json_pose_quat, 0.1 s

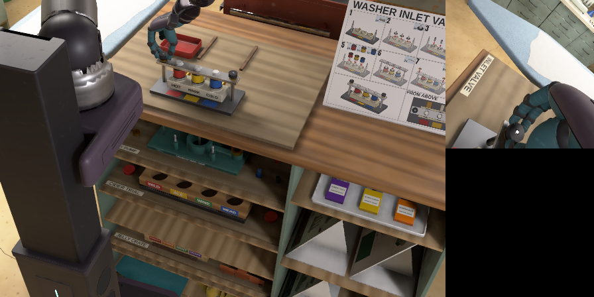R 507 8 1001, 0 -1 -100, 15 99 -1, 16, tips 16 30 124, 24 62 125, 6 60 125, -10 43 56, -22 41 51. Base. Camera -692 -507 1856, 70 20 -68, 29 -96 3
{"arm": {"position": [0.507, 0.008, 1.001], "rotation": [0.001, 0.073, 0.997, -0.004], "gripper": 0.016, "thumb": [0.016, 0.030, 0.124], "index": [0.024, 0.062, 0.125], "middle": [0.006, 0.060, 0.125], "ring": [-0.010, 0.043, 0.056], "little": [-0.022, 0.041, 0.051]}, "base": [0.000, 0.000, 0.000]}

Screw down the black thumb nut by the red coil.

{"arm": {"position": [0.506, 0.007, 1.002], "rotation": [0.001, 0.402, 0.916, -0.001], "gripper": 0.001, "thumb": [0.019, 0.048, 0.119], "index": [0.022, 0.052, 0.122], "middle": [0.006, 0.054, 0.122], "ring": [-0.011, 0.043, 0.056], "little": [-0.021, 0.041, 0.051]}}
